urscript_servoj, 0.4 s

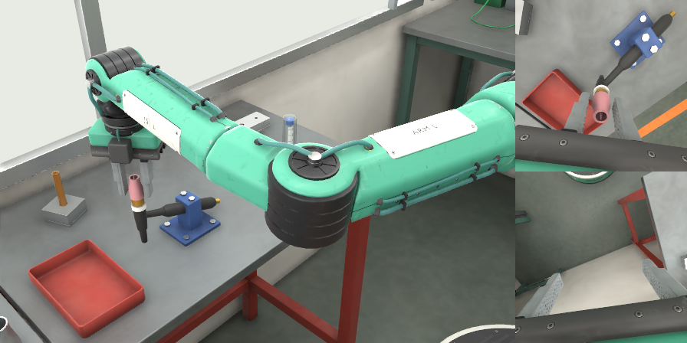R joints 113 16 -91 84 -69 97 -110, 578 2 310, 0 0 -100, 0 100 0, 110. L joints 34 89 -26 78 87 -97 129, 454 747 148, 0 0 -100, -64 -77 0, 33. Torso joints 576. Camera -323 984 698, 71 -44 -55, -54 -84 -2
servoj([1.9685, 0.2721, -1.5864, 1.4707, -1.1978, 1.6968, -1.9218]) # right
rq_move(0) # right
servoj([0.5935, 1.5507, -0.4558, 1.3603, 1.5223, -1.6942, 2.2442]) # left
rq_move(179) # left
set_torso([0.576])

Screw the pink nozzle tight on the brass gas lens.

servoj([0.5939, 1.5465, -0.4505, 1.3559, 1.5201, -1.7014, 1.8374]) # left
rq_move(221) # left
